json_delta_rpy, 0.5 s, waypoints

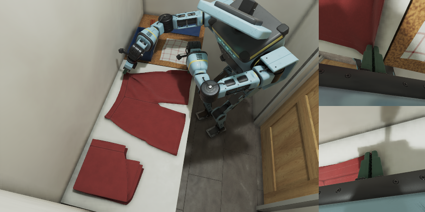R 728 -273 40, 43 -17 -89, -57 -81 -12, 3. L 326 -99 47, 0 0 -100, -56 -83 0, 2. Base. Camera 881 644 1059, -22 -48 -85, -91 40 0

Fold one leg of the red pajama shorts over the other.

{"right": {"position": {"x": -8.8, "y": -6.4, "z": 23.7}, "rotation": {"roll": 2.8, "pitch": -2.2, "yaw": 0.1}, "grip": 0.01}, "left": {"position": {"x": -3.1, "y": -1.2, "z": 42.9}, "rotation": {"roll": -0.4, "pitch": 0.6, "yaw": 0.0}, "grip": 0.00}, "base": {"forward": -0.1, "left": 0.0, "turn_left": 0.0}}
